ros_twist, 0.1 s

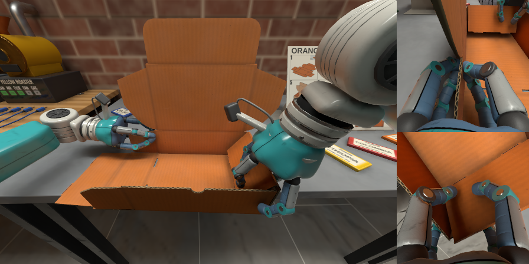R 320 -97 837, 15 22 -96, 22 -96 -19, 47, tips 0 -19 124, 25 0 124, 0 41 123, -43 0 123. L 458 126 842, 1 -99 -16, -70 -13 70, 0, tips 0 5 122, 8 0 123, 0 -9 122, -6 0 122. Base. Head 0 33. Camera 166 0 1044, 84 0 -54, 0 -100 0

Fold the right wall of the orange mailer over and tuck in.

right_twist: {linear: {x: -0.020, y: -0.005, z: -0.008}, angular: {x: -0.28, y: 0.33, z: -0.02}}
right_gripper: {position: 0.040}
right_thumb: {thumb_x: 0.000, thumb_y: 0.030, thumb_z: 0.003}
right_index: {index_x: 0.034, index_y: 0.000, index_z: 0.001}
right_middle: {middle_x: 0.000, middle_y: 0.000, middle_z: 0.000}
right_ring: {ring_x: 0.000, ring_y: 0.000, ring_z: 0.000}
left_twist: {linear: {x: -0.003, y: -0.002, z: 0.000}, angular: {x: 0.00, y: 0.00, z: 0.00}}
left_gripper: {position: 0.000}
left_thumb: {thumb_x: 0.000, thumb_y: 0.000, thumb_z: 0.000}
left_index: {index_x: 0.000, index_y: 0.000, index_z: 0.000}
left_middle: {middle_x: 0.000, middle_y: 0.000, middle_z: -0.010}
left_ring: {ring_x: 0.000, ring_y: 0.000, ring_z: 0.000}
cmd_vel: {linear: {x: 0.000, y: 0.000}, angular: {z: 0.00}}
head: {pan: 0.00, tilt: 0.00}
